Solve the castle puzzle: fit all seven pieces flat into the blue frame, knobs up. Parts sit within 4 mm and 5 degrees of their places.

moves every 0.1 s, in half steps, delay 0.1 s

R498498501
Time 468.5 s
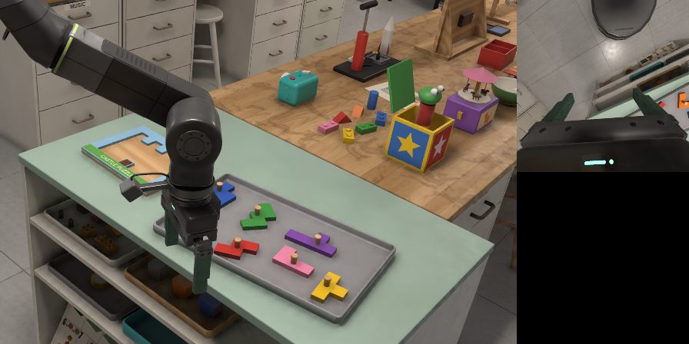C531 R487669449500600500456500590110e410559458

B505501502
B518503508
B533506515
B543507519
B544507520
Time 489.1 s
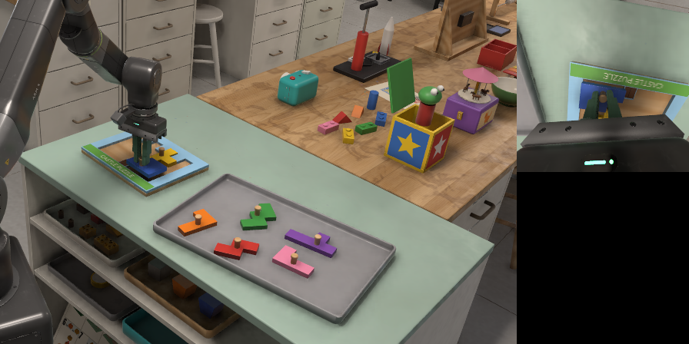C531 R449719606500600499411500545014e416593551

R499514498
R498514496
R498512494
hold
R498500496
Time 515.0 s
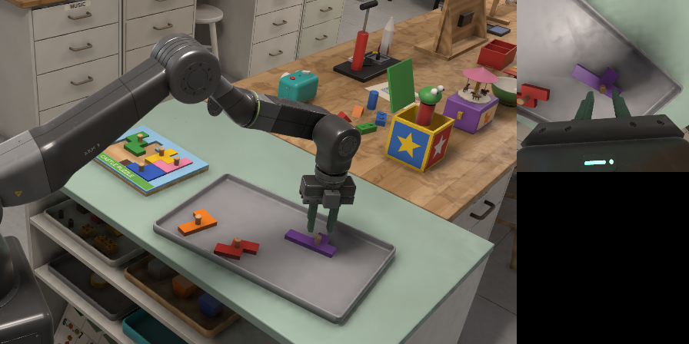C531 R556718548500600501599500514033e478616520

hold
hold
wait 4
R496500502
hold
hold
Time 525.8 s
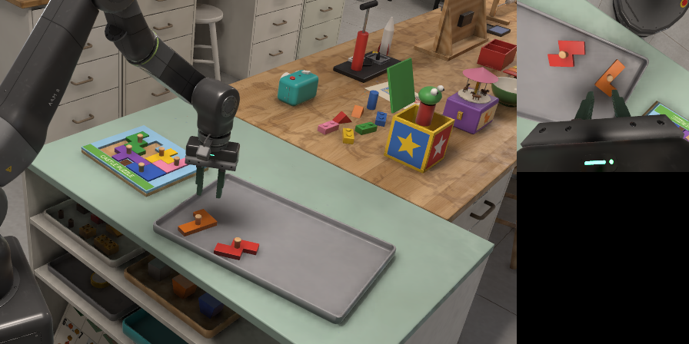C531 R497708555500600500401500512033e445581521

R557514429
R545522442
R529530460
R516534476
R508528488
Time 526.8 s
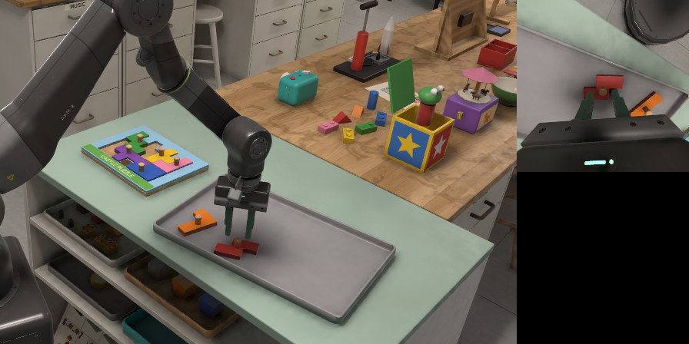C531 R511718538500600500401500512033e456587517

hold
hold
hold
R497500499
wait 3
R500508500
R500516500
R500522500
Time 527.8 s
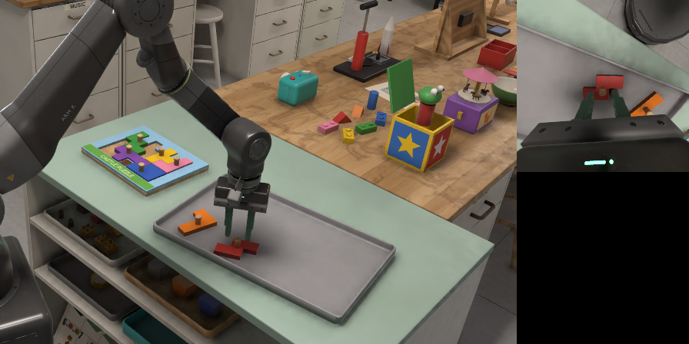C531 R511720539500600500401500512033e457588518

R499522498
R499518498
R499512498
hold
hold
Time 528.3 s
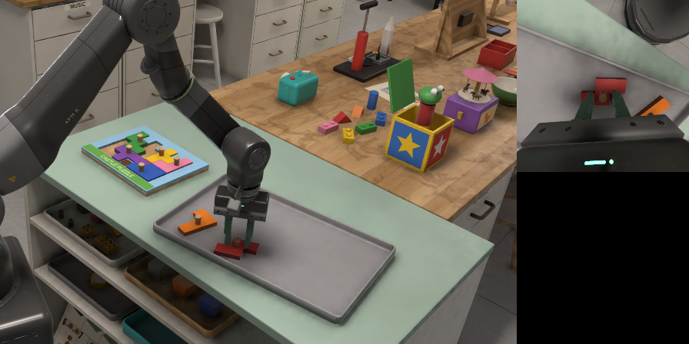C531 R511724539500600500401500512033e459591519

R498498501502500499467
hold
R499498498500500500500
hold
hold
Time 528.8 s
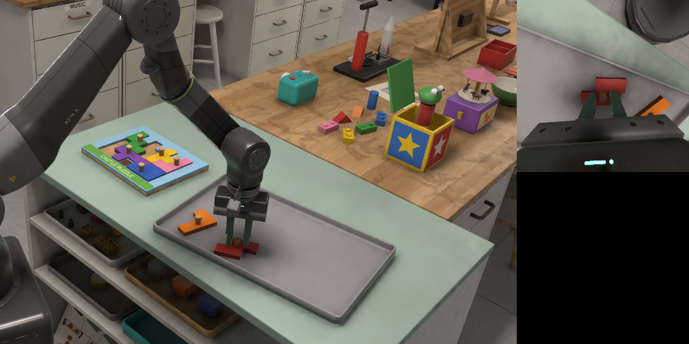C531 R511724539501600500401500512015e459591519

hold
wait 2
R497484499
R498466501
R494442507500498500500
R487426521500494500500
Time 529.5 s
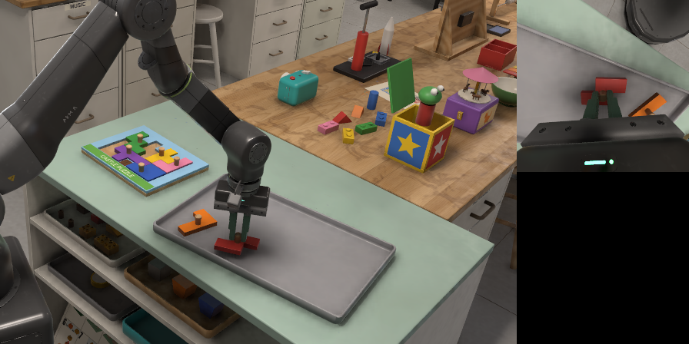C531 R511717539501600500401501511014e455587517

R467428551500484500500
R447444581500474500500
R437468600500468500500
R433488606501468502500
R434498607501468502500
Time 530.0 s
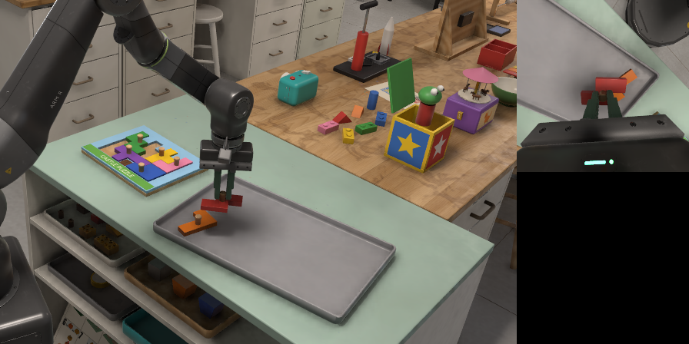C531 R497705561500600500401500488014e442581524

R433498606500466500500
R432498606500466500500
R432500606503466501500
R433500606503466501500
R435498605500468500500
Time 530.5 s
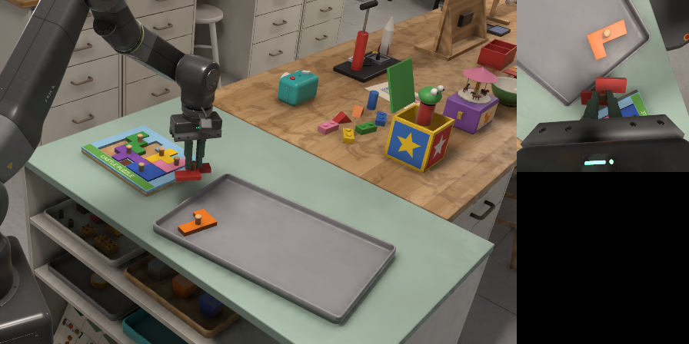C531 R478705590500600500410500457014e431586538

R433498606500468500500
R433498606503466501500
R434498603503466501500
R437500600502468499500
R443506591502472499500
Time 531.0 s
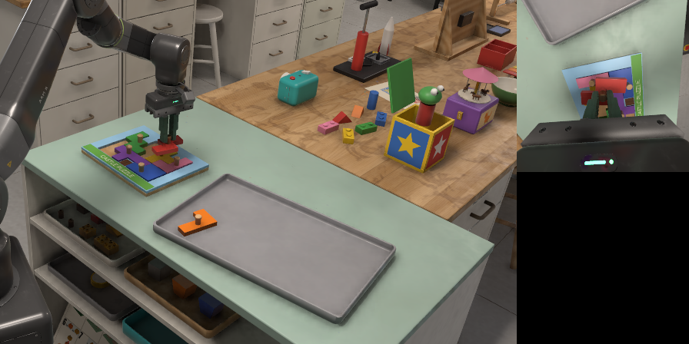C531 R460706619500600500428500431014e421597552

R449512580501476502500
R461524564501480502500
R472536546502484499500
R482540525
R492538508502496499500
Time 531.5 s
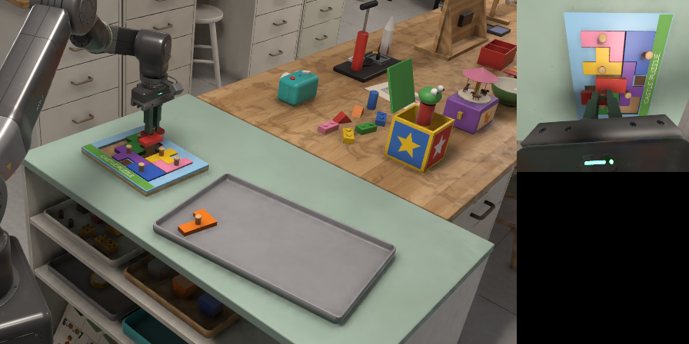C531 R450714635500600500440500420014e416609562

R498528501
R499518498
R499506498
hold
R499498498
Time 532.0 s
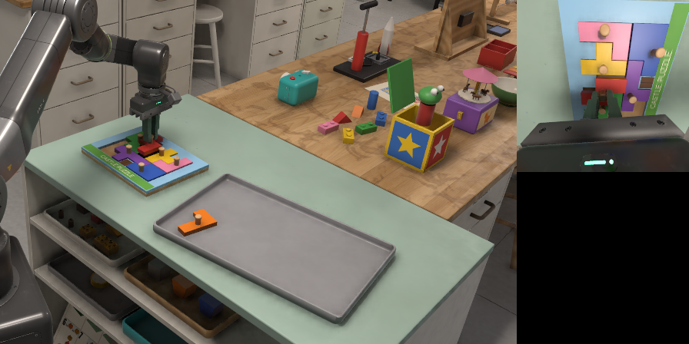C531 R450718636500600501441501419014e416612563

hold
hold
hold
hold
hold
hold
hold
R500498496
hold
hold
R499496498
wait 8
R501500497
R500502496
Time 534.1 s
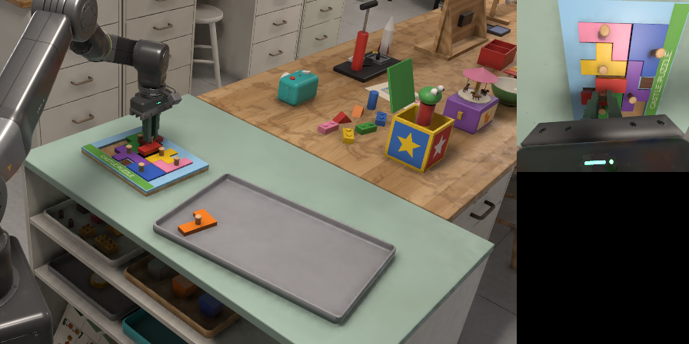C531 R450718636500600501441501419014e416612563

R500504496
R499506498
R499510498
R499512498
R499510498
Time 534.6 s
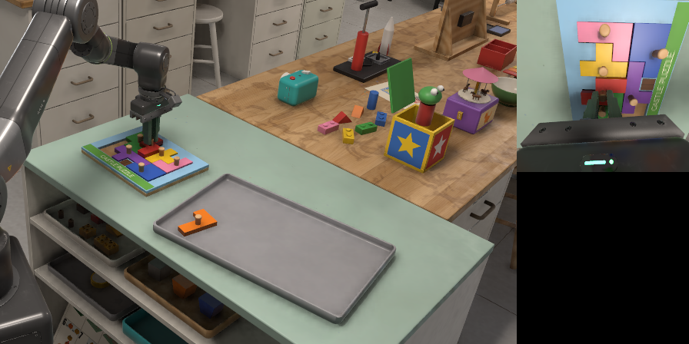C531 R450721635500600501441501419014e416613564

R499510498
hold
hold
R500500496500500500519
hold
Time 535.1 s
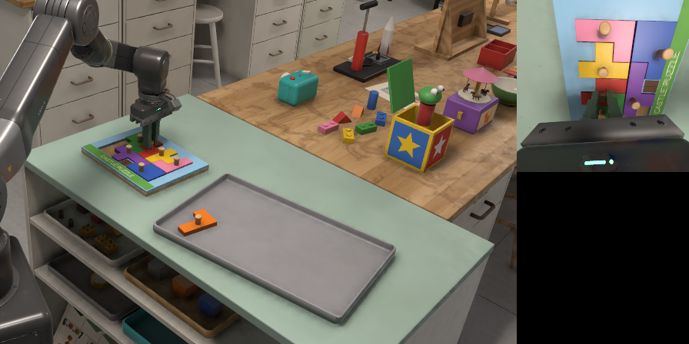C531 R450723635500600501441501419014e417614564

hold
R499498498
hold
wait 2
R499482498
R502464495
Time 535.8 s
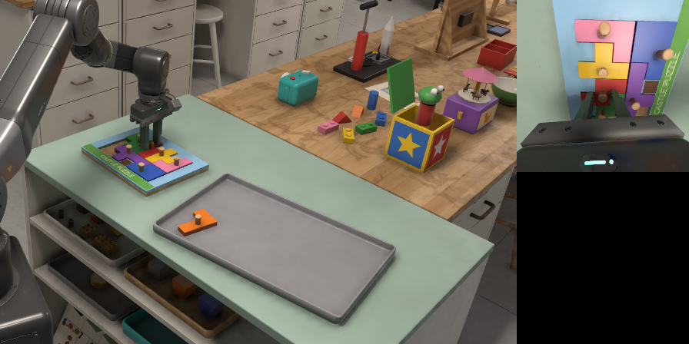C531 R451722635500600501441500419033e417613564

R510440476
R521430450
R537444417
R548468391
R556486379
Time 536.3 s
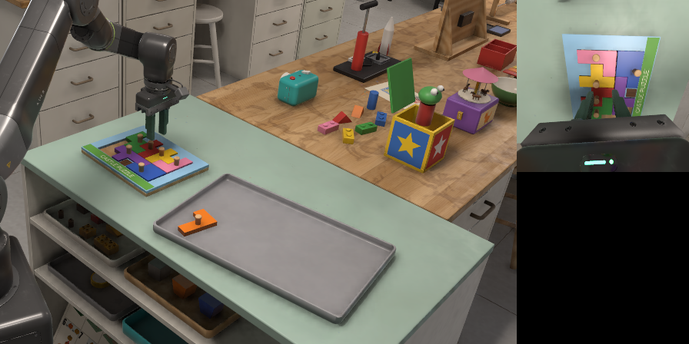C531 R458708619500600501441501419033e420597552

R555494377498502501500
R555498377
R557498377
R556498375
R553500378
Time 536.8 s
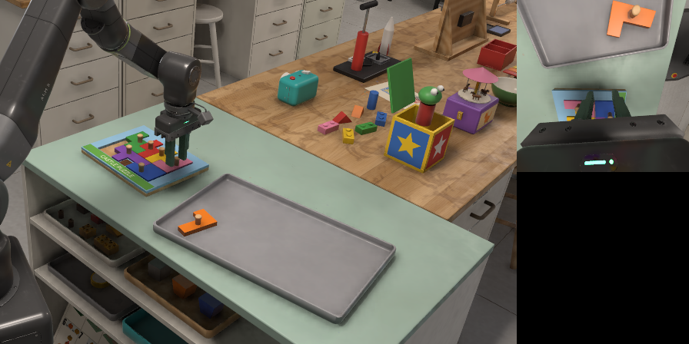C531 R474708586499600501440500420033e430584536

R549502389
R547504398
R540512414
R532520431
R519532453
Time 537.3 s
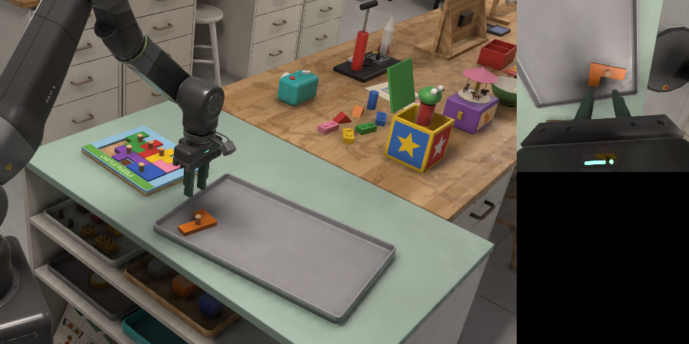C531 R486711561499600501440500420033e438581526

R512536471
R505528487
R500520494
hold
hold
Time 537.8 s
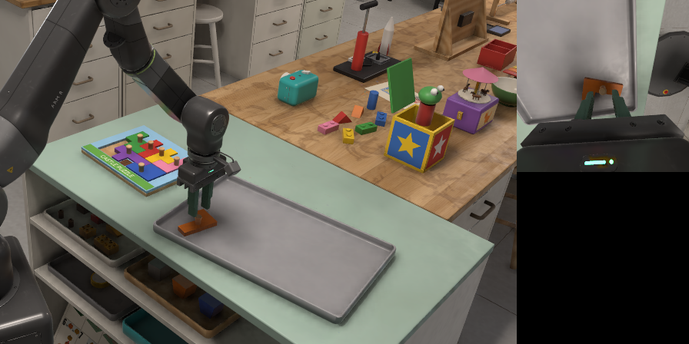C531 R488718557499600500440500420033e442584527

hold
R500508500
R500518500
R497522499
R497522499
R499518498
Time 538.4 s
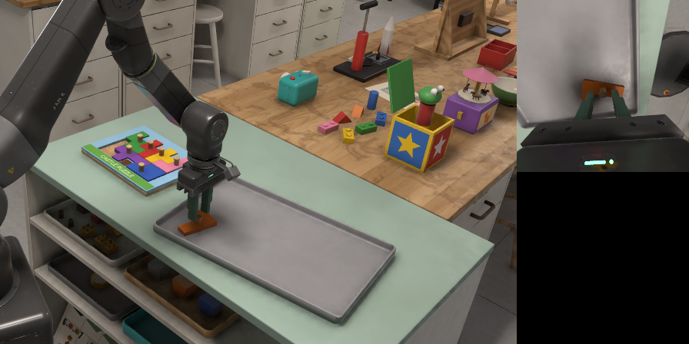C531 R488722557499600500440500420033e444587530

R499512498
R499506498
hold
hold
R499498498502500499467
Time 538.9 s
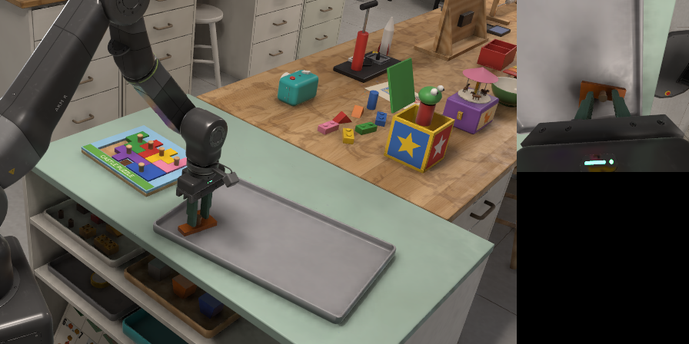C531 R488724557500600500440500420033e445588531

hold
hold
hold
hold
hold
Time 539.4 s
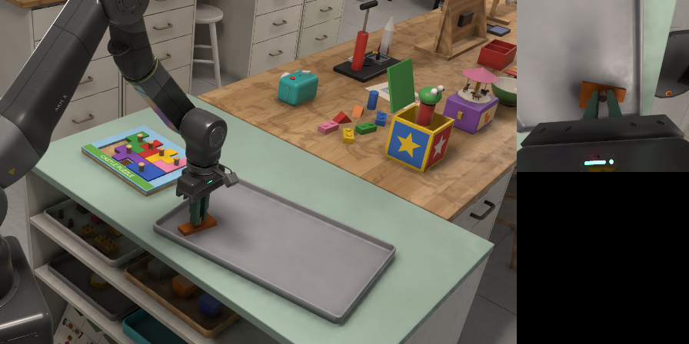C531 R488724557500600501440501420014e445588530

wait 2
R499482498
R497462499500502500500
R492434506500508500500
R485418517500518500500
R470428538500542500500
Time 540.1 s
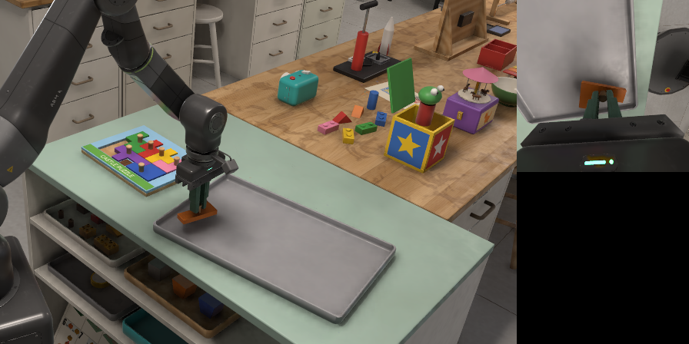C531 R486712559500600501435501424014e439581525

R455450558500564500500
R449474569500572500500
R447492570501572502500
R448500567501574502500
R448498567501574502500
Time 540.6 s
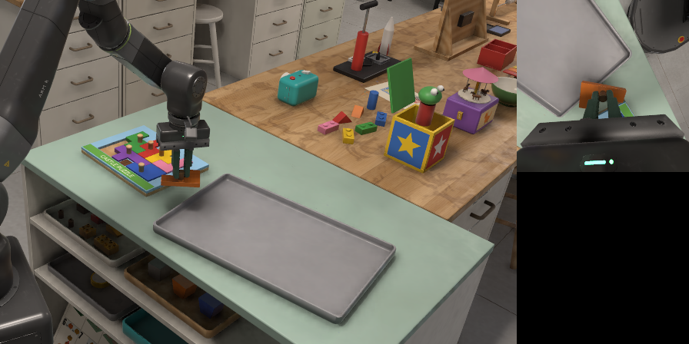C531 R473705577501600500402501480014e428579531

R447498565501574502500
R447500565500574500500
R448498567502574499500
R448498567502572499500
R447498565501572502500
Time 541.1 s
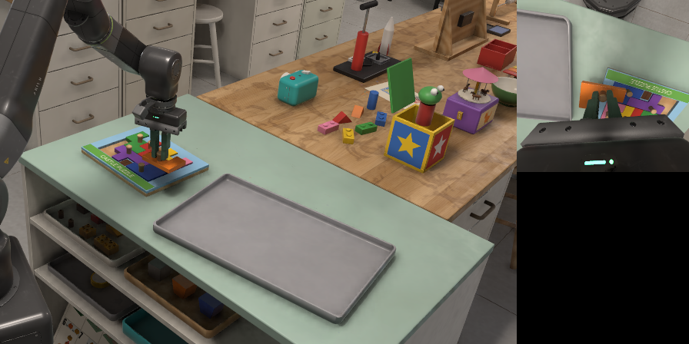C531 R459705596501600500412501547014e420583540

R448498567501574502500
R448498567502574499500
R447498565502574499500
R447498565503574501500
R448498567501574502500
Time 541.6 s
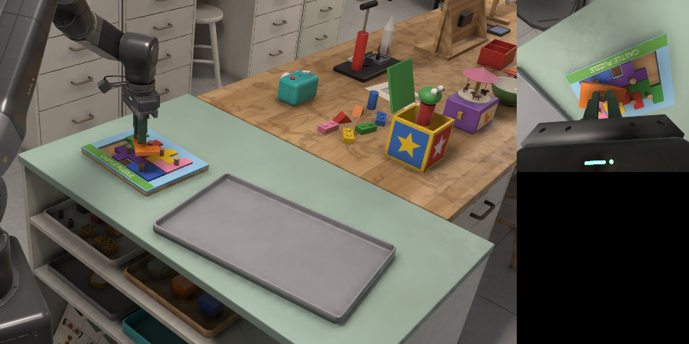C531 R444705614501600500463500593014e412589548

R448498567500572500500
R449498565500572500500
R453502559502566499500
R458508554503560501500
R465522545501552502500
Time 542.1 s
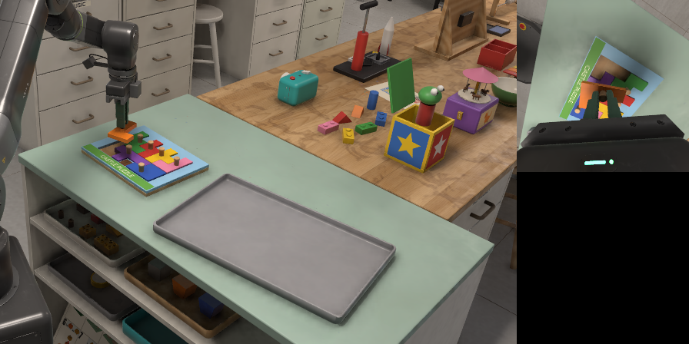C531 R431706632501600499526501597014e405599557

R471536536500540500500
R482542520502524499500
R490542508502512499500
R497532499
R499520498
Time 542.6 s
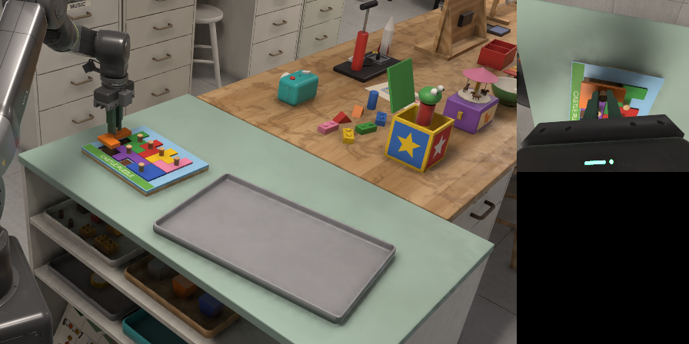C531 R426717637500600499546501589014e403608563

R499506498
hold
R498498496
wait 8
R501478497
R501462497
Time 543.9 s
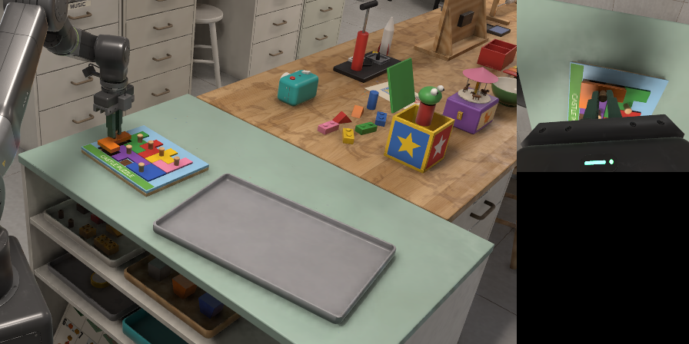C531 R426718637500600499546501589014e403608563

R499468498501500502500
R499488498500500506500
R501498497499502509500
R503500497499502513500
R503500497500504515500
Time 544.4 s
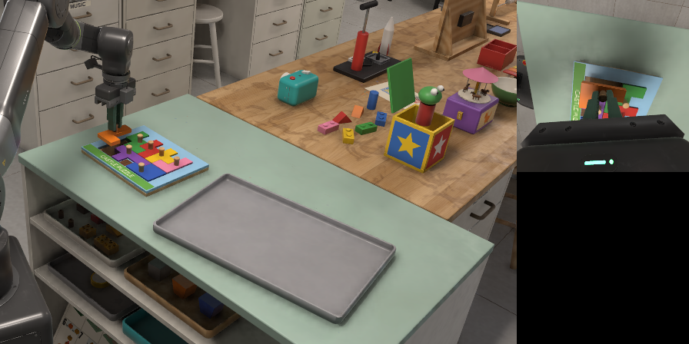C531 R427713637495600499546503589014e405606562

R505498496501504517500
R503498497499504518500
R503498497499504518500
R503498497500502515500
R501496497502502514500
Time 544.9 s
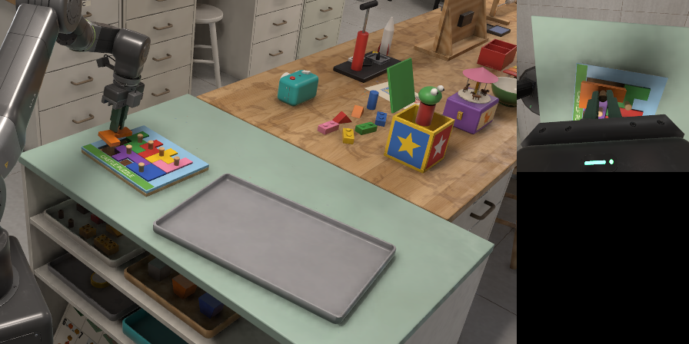C531 R428713637479598499548511587014e411609563

R501498497500502511500
R501502497499502507500
R499514498
R499526498
R499524498
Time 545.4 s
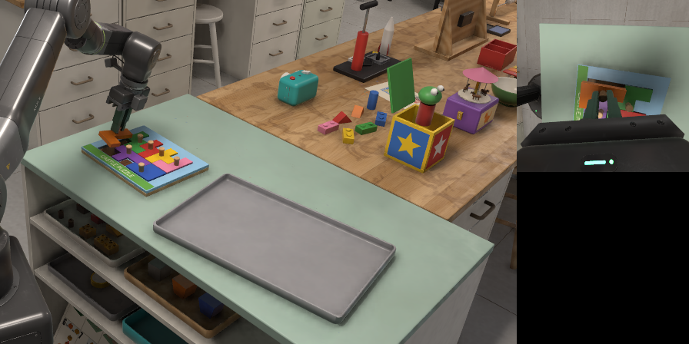C531 R428716637473596498548515586014e413612564

R500514496
R500506496
hold
R499500498
hold
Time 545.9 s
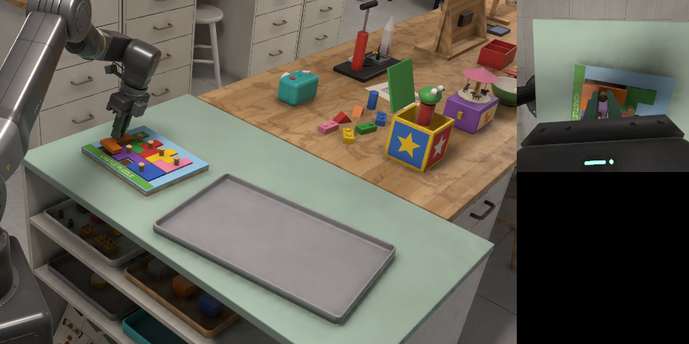C531 R428719637473596499548515586014e413613564

hold
hold
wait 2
R495502498
R492504497
R492506497
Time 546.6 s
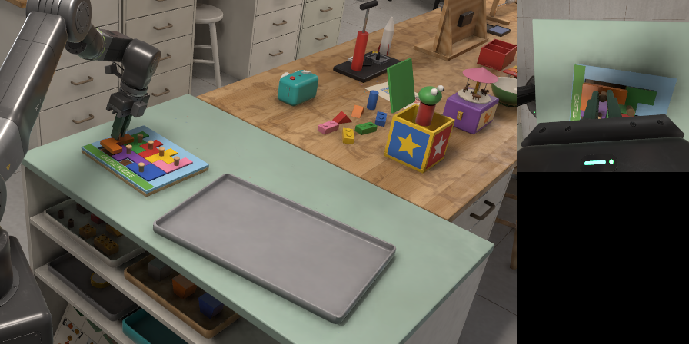C531 R428719637473596499548515586014e413613565

R495506498
R497510497
R499514498
R499520498
R499524498
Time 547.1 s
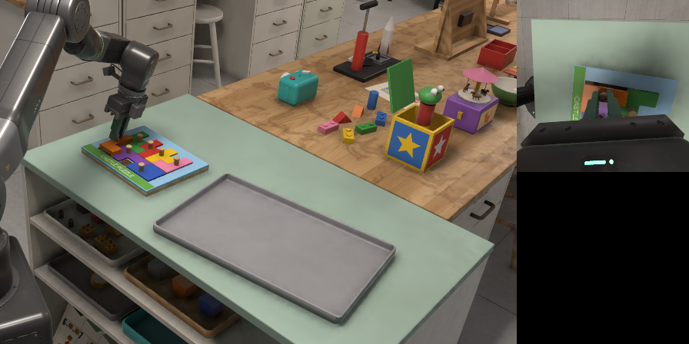C531 R427720637473596499548515586014e413614565

R501526497
hold
R505514491
hold
R505512491
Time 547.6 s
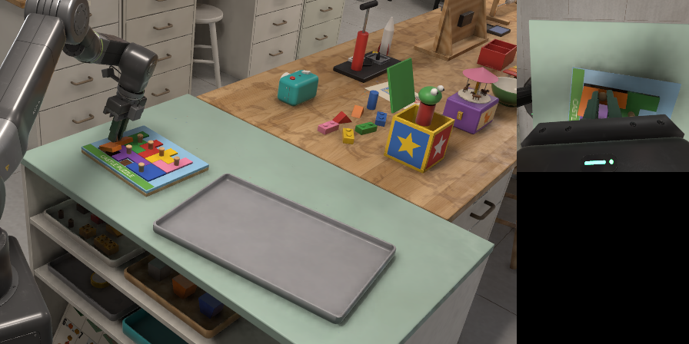C531 R426722638473596500548514586014e412614565

R505504491
R505496491
R505490491
R501486497
R499486498
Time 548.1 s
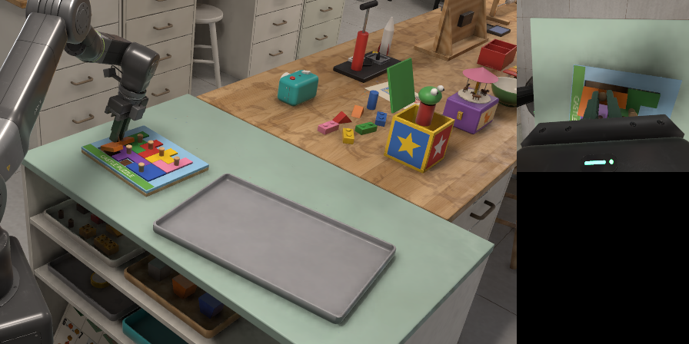C531 R427720637473596498548515586014e413613565

R499490498
hold
hold
hold
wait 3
R499476498
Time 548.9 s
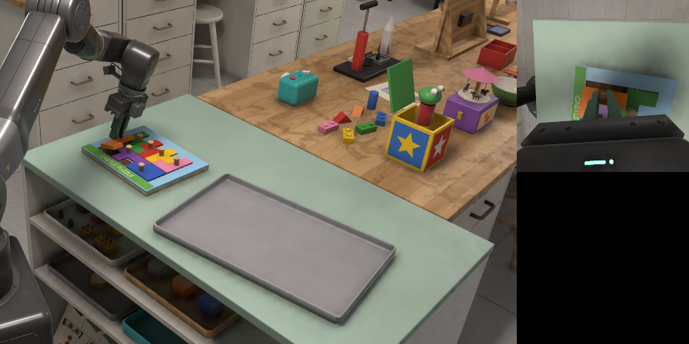C531 R427719637473596498548515586014e413613564

R499460498
R499468498503500501500
R497488499504500505500
R497496499506500508500
R497498499509500511500
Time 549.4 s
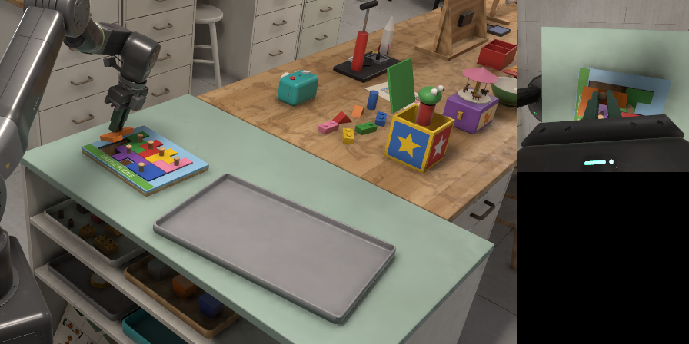C531 R427714637470595501548514587014e413609563

R497496499512500514500
R497496499513500516500
R496498500513502516500
R496498500513502516500
R497496499512500514500
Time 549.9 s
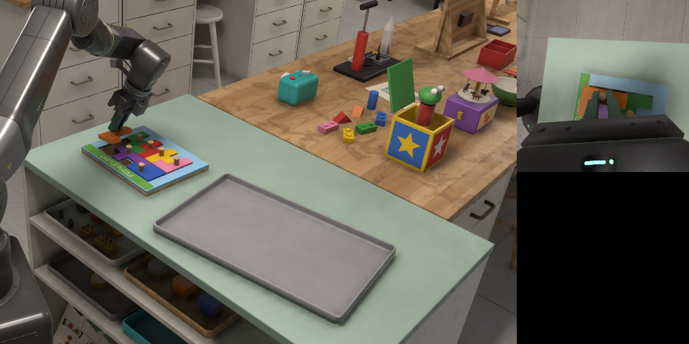C531 R426714638456589512547511588014e418608561

R497496499510500513500
R497496499508500510500
R499500498505500507500
R498512496
R498526496
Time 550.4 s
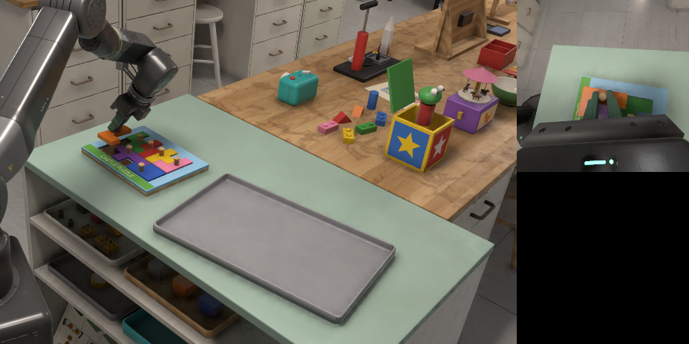C531 R425715638449584517546510588014e421609560

R499526498
R499516498
R499504498
hold
hold
hold
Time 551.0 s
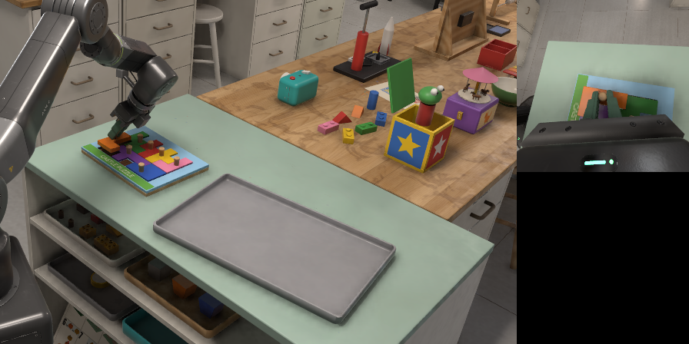C531 R425719638449585517546510588014e421611561

hold
hold
R498498496503500497500
R500498496505500496500
R500496496506500493500
R500498496504500494500
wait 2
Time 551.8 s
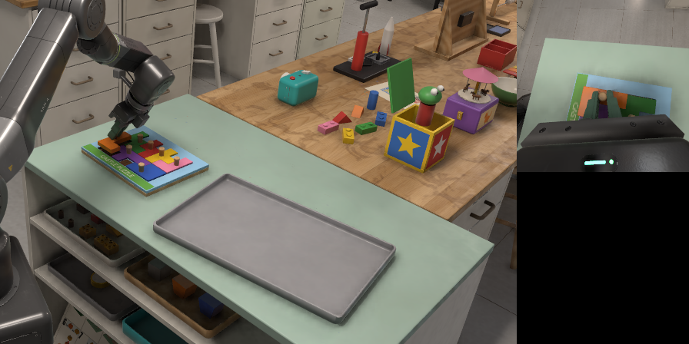C531 R425719637453586520546505589014e420609560

R499498498
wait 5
R499502498
R499506498
R499510498
R499514498
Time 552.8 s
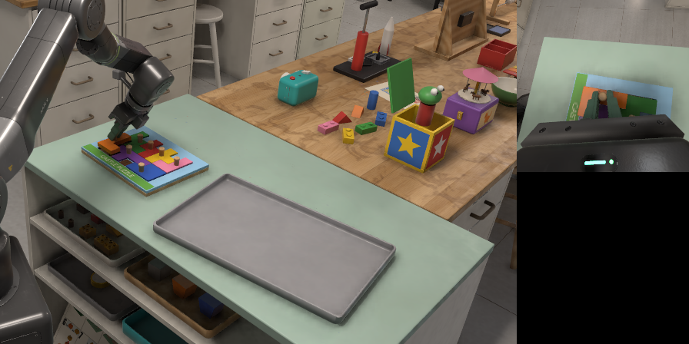C531 R425720637453586520546505589014e420610561

R499514498
R499510498
R501504497
hold
hold
